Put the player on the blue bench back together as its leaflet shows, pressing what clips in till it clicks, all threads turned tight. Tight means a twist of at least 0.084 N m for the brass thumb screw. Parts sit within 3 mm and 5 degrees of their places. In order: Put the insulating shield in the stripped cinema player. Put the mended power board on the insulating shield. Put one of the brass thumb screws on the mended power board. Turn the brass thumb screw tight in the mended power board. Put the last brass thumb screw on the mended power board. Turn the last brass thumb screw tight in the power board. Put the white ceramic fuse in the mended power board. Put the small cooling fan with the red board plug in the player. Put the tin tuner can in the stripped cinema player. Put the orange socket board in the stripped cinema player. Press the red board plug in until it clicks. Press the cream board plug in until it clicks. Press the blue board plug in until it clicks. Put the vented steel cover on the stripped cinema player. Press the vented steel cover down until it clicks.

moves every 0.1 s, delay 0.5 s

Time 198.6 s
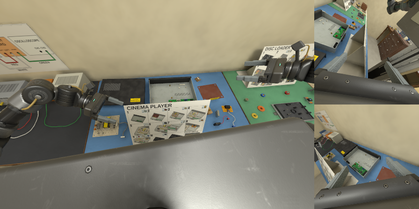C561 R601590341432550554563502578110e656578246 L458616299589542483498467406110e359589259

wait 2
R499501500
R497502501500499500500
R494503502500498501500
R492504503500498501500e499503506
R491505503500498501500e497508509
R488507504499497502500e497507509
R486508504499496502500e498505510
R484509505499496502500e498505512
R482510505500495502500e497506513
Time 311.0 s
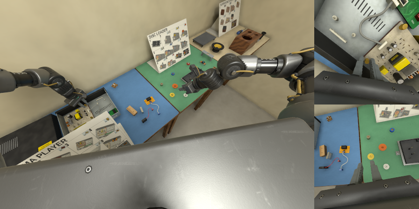C561 R541634349460582541571500570022e630561315 L373669337500600500463500407019e371555292

L500500500500445500500
L500500500500444499500
L500500499500444500500
L500500500500445500500
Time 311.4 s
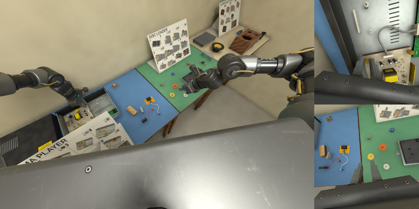C561 R541634349460582541571500570022e630561315 L373669337500600500531500405019e369558290

L501500500500445500500
L500500500500444500500
L500500500500445500500
L500500500500444500500
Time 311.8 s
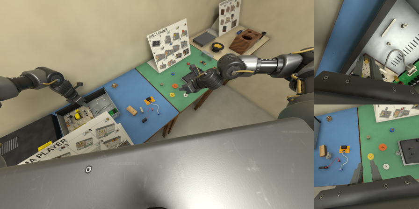C561 R541634349460582541571500570022e630561315 L373669337500600500590500457019e367563287

L500500500500444500500
L500500500500444500500
L500500499500445500500e500506498
L500500499500445500500
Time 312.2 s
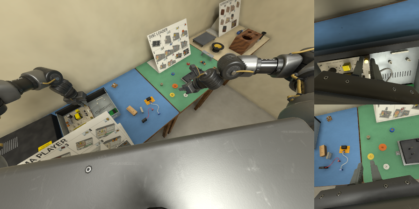C561 R541634349460582541571500570022e630561315 L373669337500600500594500535019e366567285

L500499501500444500500
L500500500500444499500
L500500500500444499500
L500501499499444500500
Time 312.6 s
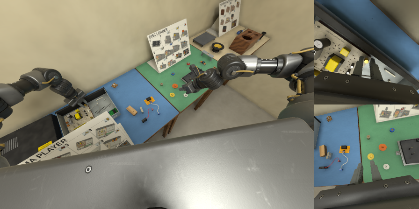C561 R541634349460582541571500570022e630561315 L373669337500600500539500592019e366572283

L501500500499444500500
L501500500500445500500e501504499
L500500500500445500500e499499498
L500500500500444500500
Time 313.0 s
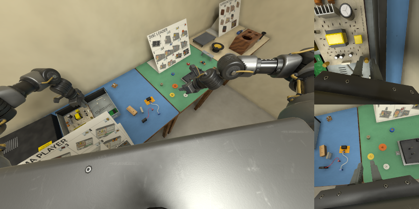C561 R541635349460582541571500570022e630561315 L373669337500600501461500592019e366575282

L500500500500444500500e500500500
L500500500500444500500
L499499500500444500500e499498500
L500500499500444499500
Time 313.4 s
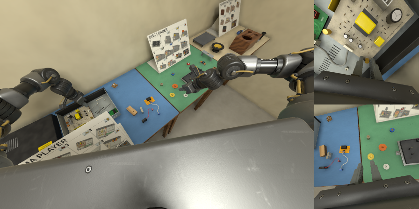C561 R541635349460582541571500570022e630561315 L373669337500600500407500536019e367579281

L500499500500444500500
L500500499500444500500
L500500500500456500500
L500500500500478500500
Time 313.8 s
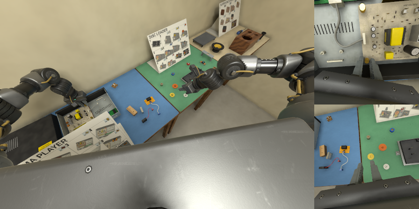C561 R541635349460582541571500570022e630561315 L373669337500600500410500457019e367579281

L501500500500494500500
hold
hold
L500500500500500500481
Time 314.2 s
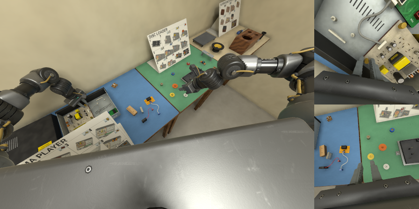C561 R541634349460582541571500570022e630561315 L373669337500600500467500406019e367581280

hold
hold
hold
L500500500500504500500
L500500500500523500500
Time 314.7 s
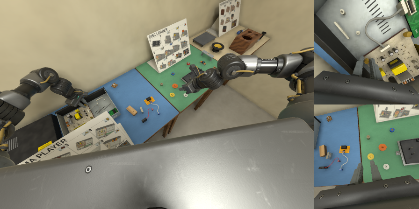C561 R541634349460582541571500570022e630561315 L373669337500600500478500402019e367582280

L500500500500543500500e498491502
L500500500500553500500
L500500500500555500500
L500500500500556500500
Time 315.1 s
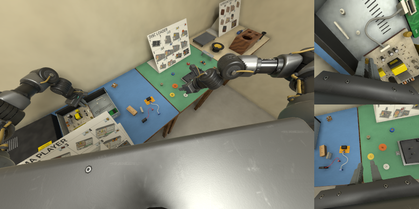C561 R541634349460582541571500570022e630561315 L373669337500600500479500402011e368582280

L500500500500556500500
L500500500500555500500
L500500500500556500500e499489504
L501500501500556500500
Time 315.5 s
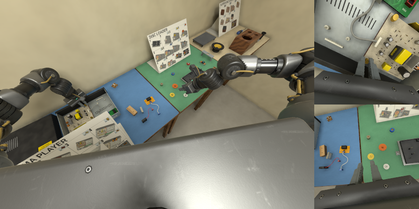C561 R541634349460582541571500570022e630561315 L373669337500600500433500426011e367579281

L501500501500556500500
L501499501500556500500
L501499500500556500500
L501499500500557500500
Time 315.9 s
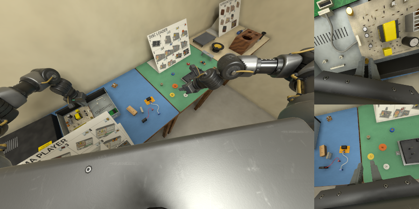C561 R541634349460582541571500570022e630561315 L373669337500600500400500497011e366576282

L501499500500556500500e500488503
L501499500500555500500
L501499500500556500500
L502499500500556500500
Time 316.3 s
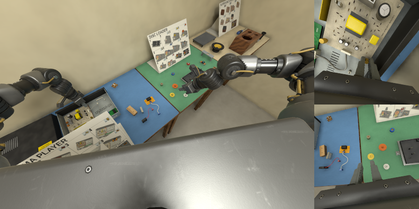C561 R541634349460582541571500570022e630561315 L373669337500600500428500569011e366572283

L502499500500555500500
L501499500500556500500e503487506
L501499499500555500500
L501499499500556500500
